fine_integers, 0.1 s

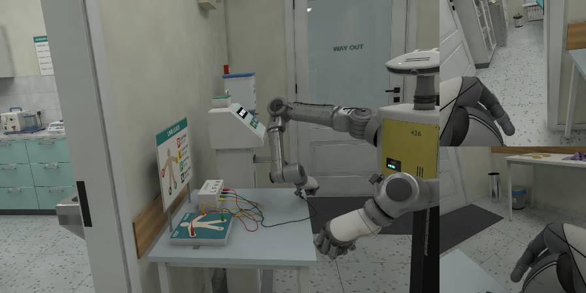R 222 -470 32, -7 -57 -82, -99 13 0, 10, tips 17 32 123, 18 70 124, 7 46 80, -11 43 72. L 601 206 185, -9 -42 -90, -97 22 0, 10, tips 17 -32 123, 18 -70 124, 7 -47 80, -11 -43 71. Base. Camera 1110 830 652, -34 -91 -23, -93 37 -8
22248,-46975,3223,17392,-19728,5483,1006,1653,3169,12259,1806,6951,12394,672,4640,7961,-1084,4306,7156,60077,20602,18514,17264,-21663,3911,1012,1658,-3199,12266,1791,-6978,12396,688,-4684,7991,-1088,-4344,7112,0,0,0

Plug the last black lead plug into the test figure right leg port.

22098,-48437,1946,17541,-19713,5485,1014,1656,3101,12211,1803,6919,12383,667,4684,7938,-1086,4350,7114,60072,20572,18518,17267,-21663,3902,999,1666,-3164,12268,1789,-6897,12378,681,-4733,8002,-1093,-4407,7031,2,5,1
